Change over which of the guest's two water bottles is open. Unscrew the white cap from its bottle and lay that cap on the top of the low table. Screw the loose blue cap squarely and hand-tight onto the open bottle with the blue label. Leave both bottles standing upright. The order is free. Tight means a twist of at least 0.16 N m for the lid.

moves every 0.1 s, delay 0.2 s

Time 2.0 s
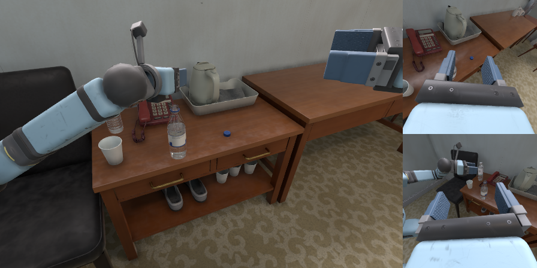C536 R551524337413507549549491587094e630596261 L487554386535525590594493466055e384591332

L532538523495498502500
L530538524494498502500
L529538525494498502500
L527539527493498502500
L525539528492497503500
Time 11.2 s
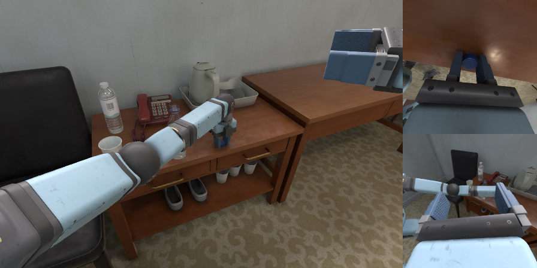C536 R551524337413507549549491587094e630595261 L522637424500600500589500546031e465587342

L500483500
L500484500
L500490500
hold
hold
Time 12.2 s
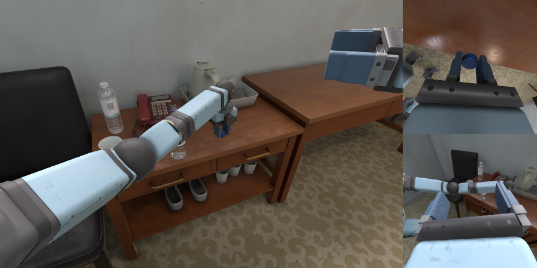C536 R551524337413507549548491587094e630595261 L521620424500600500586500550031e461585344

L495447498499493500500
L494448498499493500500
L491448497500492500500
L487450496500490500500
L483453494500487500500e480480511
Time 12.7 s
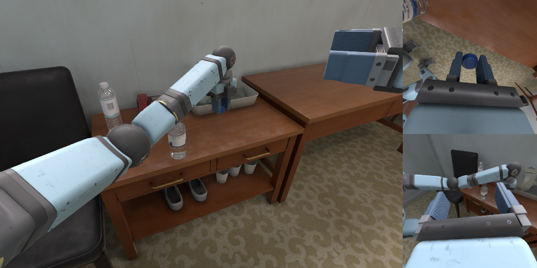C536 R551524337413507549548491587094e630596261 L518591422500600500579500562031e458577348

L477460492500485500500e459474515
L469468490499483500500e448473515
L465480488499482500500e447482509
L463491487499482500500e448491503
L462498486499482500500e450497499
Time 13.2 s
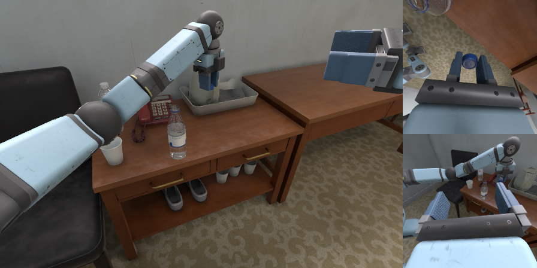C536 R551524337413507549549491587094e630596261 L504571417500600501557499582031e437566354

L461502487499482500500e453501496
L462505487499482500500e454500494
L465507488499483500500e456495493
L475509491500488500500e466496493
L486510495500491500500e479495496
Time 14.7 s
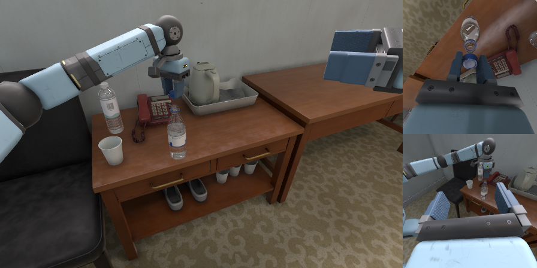C536 R551524337413507549549491587094e630596261 L479575409500600500403500523031e402555351

L500501500500447500500e497491500
L500500500500449500500
L500500500500456500500
L500501500500465500500e500501500
L500500500500480500500
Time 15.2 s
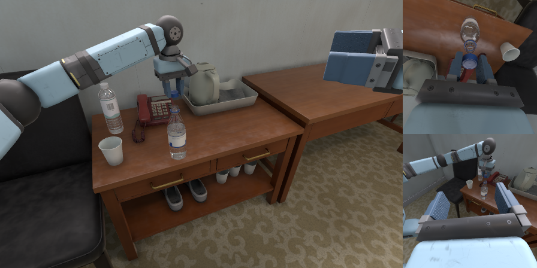C536 R551524337413507549549491587094e630596261 L479575409500600500419500441031e402554352

hold
hold
hold
L499510500
L498519501
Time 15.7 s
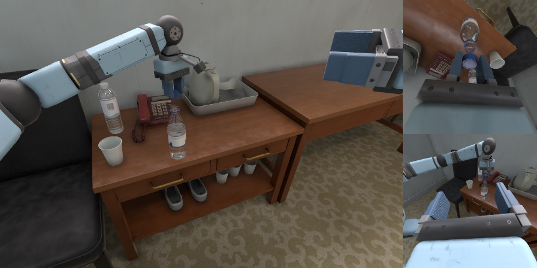C536 R551524337413507549549491587094e630596261 L480575409500600500431500428031e401554352

L499520501
L500514500
L500509499
L500507500
L500506500
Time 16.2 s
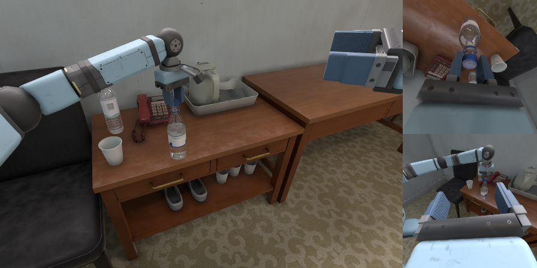C536 R551524337413507549549491587094e630596261 L479583409500600500430500428031e400558351

L500506500
L500504500
hold
hold
L500500500
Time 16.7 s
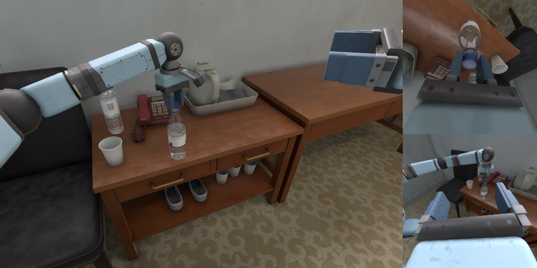C536 R551524337413507549549491587094e630596261 L479585409500600500430500428031e400558351

L500497500
hold
hold
hold
hold
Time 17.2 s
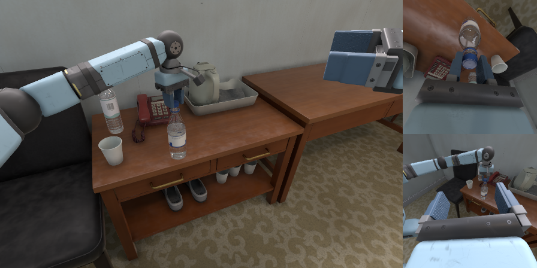C536 R551524337413507549549491587094e630596261 L479584409500600500430500428031e400558351

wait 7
L500503500
L500506500
L500505500
hold
hold
L500505500
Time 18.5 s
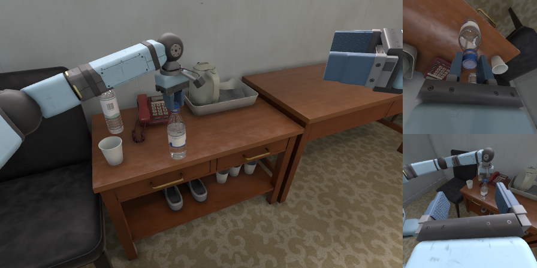C536 R551524337413507549549491587094e630596261 L479586409500600500430500428031e400559350

L500509500500503500500
L500508500500516500500
L500508500499532500500e499499500
L500508500499544500500e498496500
L500508500500550500500e498497500
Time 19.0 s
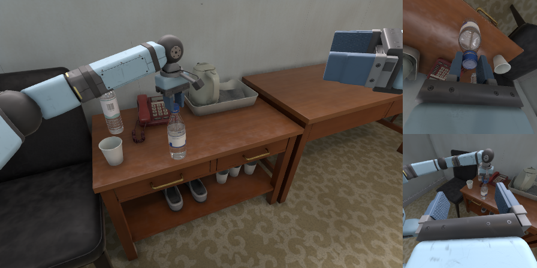C535 R551524337413507549549491587094e630596261 L479586409500600500415500447031e400559351

L500508500500553500500e499500500
L500508500499553500500e499499500
L500508500499553500500e499498500
L500508500500553500500e499499500
L501508499500553500500e499498500
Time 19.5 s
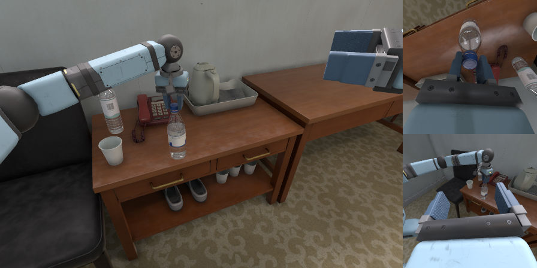C535 R551524337413507549549491587094e630596261 L479586409500600500405500532031e399556351

L501508499500553501500
L500508500500553501500
L500508500499552500500
L500508500499548500500
L500507500500540500500
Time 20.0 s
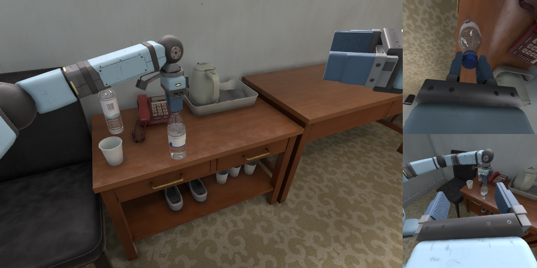C535 R551524337413507549549491587094e630596261 L479587409500600501475500597031e399555351

L500504500500524500500
L500498500e500494501
L501489500
L500481500
L500480499
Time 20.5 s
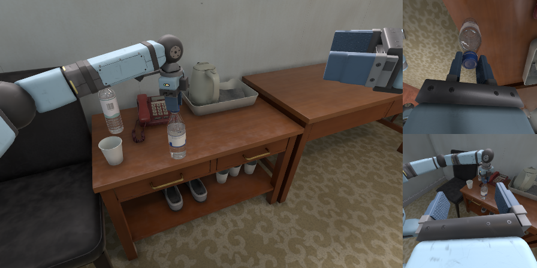C536 R551524337413507549549491587094e630595261 L479585409500600500522500598031e399553350

L500487500
L500492500
L500495500
hold
hold
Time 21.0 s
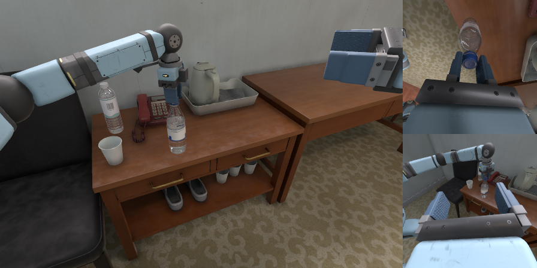C536 R551524337413507549549491587094e630595261 L479579409500600500522500598031e399551351

hold
R496512501498501497500 L500498495500499500500
R492525503496502494500 L500498490500498500500
R488539505494502490500 L498498482500495500500
R485549507492503488500 L497498473499492500500
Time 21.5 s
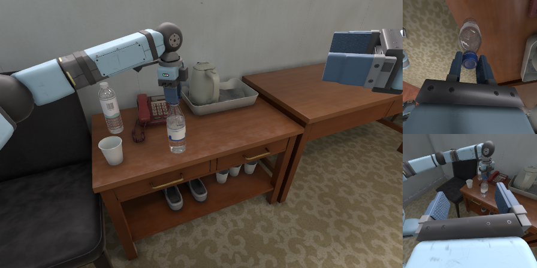C536 R549529338414513550549491587094e631596260 L479579407500600500521500598031e398551351

R483552509492503488500 L497497464499490500500
R481552510493501490500 L497496459500488500500
R478549511494498493500 L497497456500487500500e480499491
R476547513496497496500 L496497456499488500500e481498491
R473544516497495500500 L497497461499489500500e484500492
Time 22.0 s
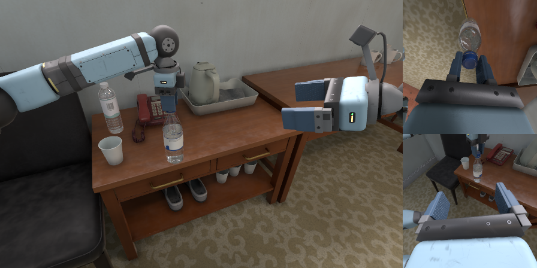C536 R539557343420535548549493587094e629599259 L477578387500600501501499600030e388552346

R470541517498493503500 L498498469499491500500e488499494
R469539519500491506500 L498499479499494500500e493501496
R469538520501490507500 L499498488500496500500e497502498
R467536520501490509500 L500498494e498499499
R466535520501490510500
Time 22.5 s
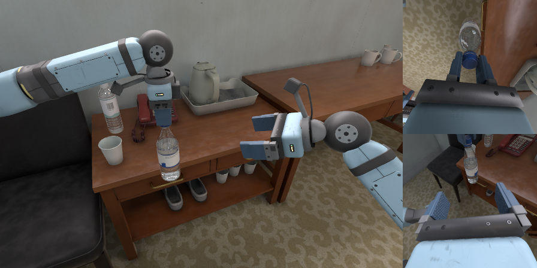C536 R523580353412531535536498593094e614610262 L476578372500600500486500599030e382553343

R467534521502489511500e452517509
R467534522502489511500e448513511
R467534522502489511500e448507513
R468532520502489511500e450499516
R474526516502491509500e459494515
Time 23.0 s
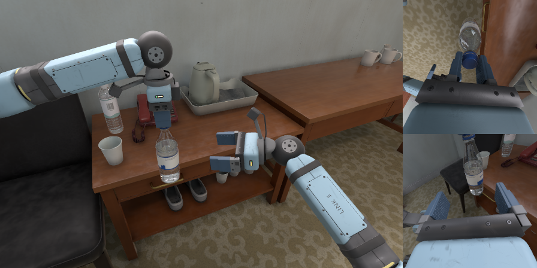C536 R506598364402512517518501598094e587618268 L476578372500600500486500599030e382552343

R482518512501494506500e470493512
R491510506e485495507
Re496499502
hold
R500500500500500500500
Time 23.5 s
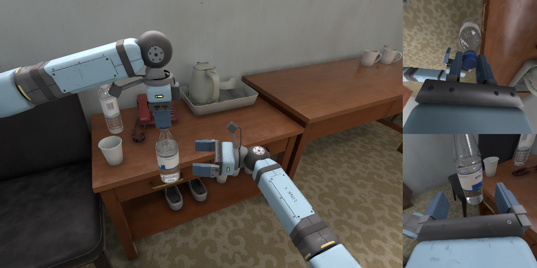C536 R496608371400500505505500600094e573615273 L476578372500600500486500599030e382552343

hold
hold
hold
hold
Re508497502
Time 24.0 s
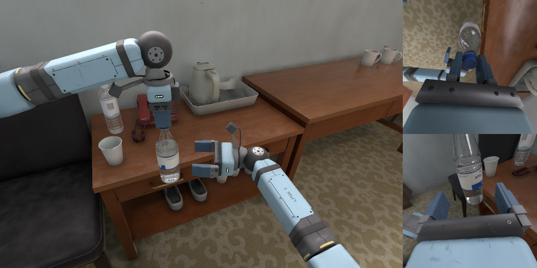C536 R496608371400500505505500600094e573615273 L476578372500600500486500599030e382552343

R500499500e519491506
Re525486509
Re525483510
Re523482510
Re521481510
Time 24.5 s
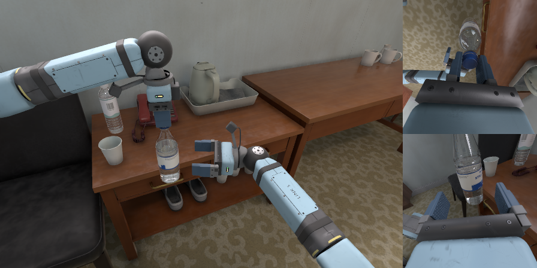C536 R496608371400500505505500600094e582610277 L476578372500600500486500599030e382552343

Re519480510
Re517478510
R495500500e508483509
R486500500e495492506
R473500501
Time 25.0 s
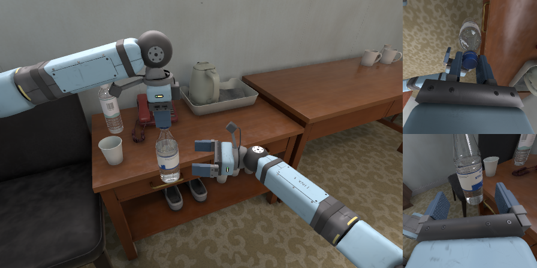C536 R495608371400500505505500600094e591599282 L476578372500600500486500599030e382552343

R462500502
R458500502
R462500502
R471500501
R481499500
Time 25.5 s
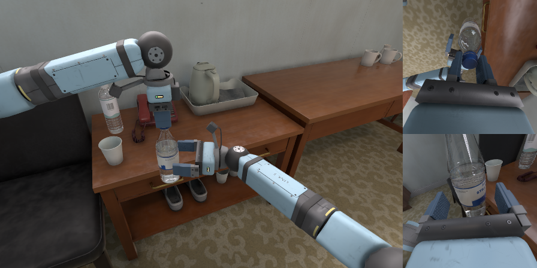C536 R478608372400500505505500600094e576598286 L476578372500600500486500599030e382552343

R491499500
R497500500
hold
R500500500500500500463
hold
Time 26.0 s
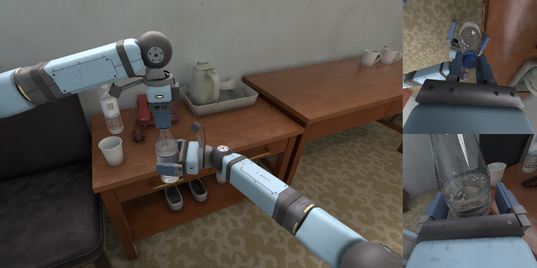C536 R471608372400500505505500600094e572598287 L476578372500600500486500599030e382552343

R500499500
hold
hold
hold
R500499499500500500496
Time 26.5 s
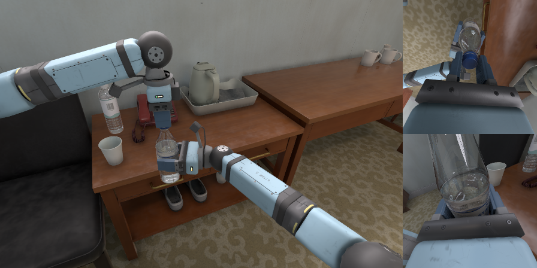C536 R471608372400500505505500600061e572598287 L476578372500600500486500599030e382552343

hold
R500500500
hold
hold
L500499500500523500500
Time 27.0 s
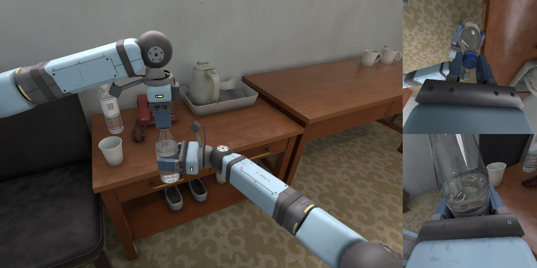C536 R471608372400500505505500600061e572598287 L476578372500600500486500599030e382552343

L500499500500546500500
L500499500501553500500
L500499500501553500500
L500499500501553500500e499496500
L500499500500553500500
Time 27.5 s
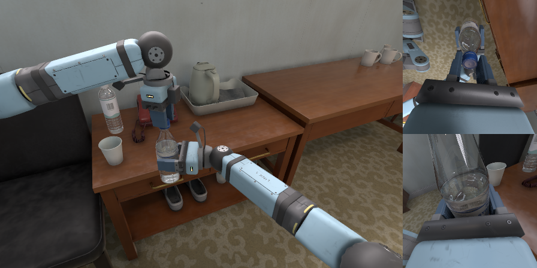C536 R471608372400500505505500600061e572598287 L476578372500600500557500582030e382553343

L500498500500553500500
L500499500501553500500
L500499500501553500500e500498500
L500499500501554500500
L499499500501554500500
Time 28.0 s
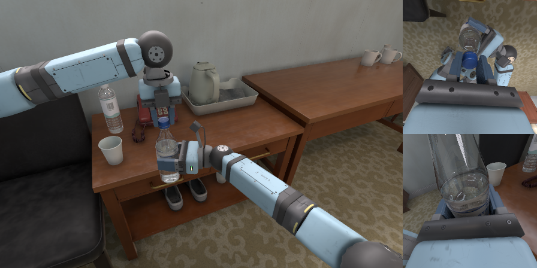C536 R471608372400500505505500600061e572598287 L476578372500600500600500495030e382552343

L499499500500552500500
L500499500500546500500e499496500
L500499499500537501500
L500499499500522500500
hold
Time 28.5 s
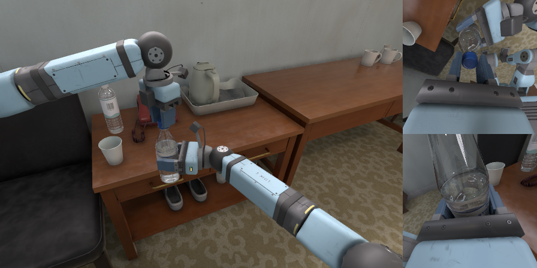C536 R471608372400500507507500600061e573598287 L476578372500600500561500421031e382551343

L500499500
hold
R500499499501498500533
hold
R500499499
